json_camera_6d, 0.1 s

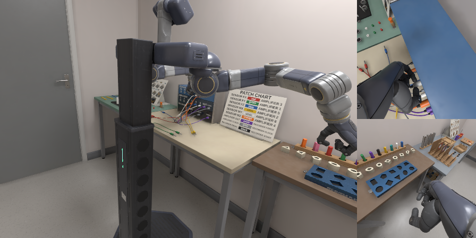R 494 96 613, -4 72 69, 89 34 -31, 10, tips 17 29 106, 18 65 108, 6 43 74, -10 40 66, -21 39 59. L 148 -199 1613, 51 85 14, 62 -24 -75, 5, tips 14 -34 105, 18 -63 109, 7 -45 63, -10 -44 55, -22 -42 51. Base. Camera 496, 6 -95 -30
{"right": {"position": [0.494, 0.096, 0.613], "rotation": [0.456, -0.600, 0.657, 0.889, 0.340, -0.307], "gripper": 0.010, "thumb": [0.017, 0.029, 0.106], "index": [0.018, 0.065, 0.108], "middle": [0.006, 0.043, 0.074], "ring": [-0.010, 0.040, 0.066], "little": [-0.021, 0.039, 0.059]}, "left": {"position": [0.148, -0.199, 1.613], "rotation": [0.603, -0.465, 0.649, 0.617, -0.245, -0.748], "gripper": 0.005, "thumb": [0.014, -0.034, 0.105], "index": [0.018, -0.063, 0.109], "middle": [0.007, -0.045, 0.063], "ring": [-0.010, -0.044, 0.055], "little": [-0.022, -0.042, 0.051]}, "base": [0.000, 0.000, 0.000]}

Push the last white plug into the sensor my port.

{"right": {"position": [0.493, 0.096, 0.611], "rotation": [0.456, -0.602, 0.656, 0.889, 0.340, -0.307], "gripper": 0.010, "thumb": [0.017, 0.029, 0.106], "index": [0.018, 0.065, 0.108], "middle": [0.006, 0.043, 0.075], "ring": [-0.010, 0.041, 0.065], "little": [-0.022, 0.039, 0.059]}, "left": {"position": [0.134, -0.222, 1.581], "rotation": [0.644, -0.452, 0.617, 0.587, -0.226, -0.778], "gripper": 0.010, "thumb": [0.015, -0.029, 0.106], "index": [0.018, -0.066, 0.107], "middle": [0.007, -0.044, 0.068], "ring": [-0.010, -0.043, 0.057], "little": [-0.022, -0.042, 0.053]}, "base": [0.000, 0.000, 0.000]}
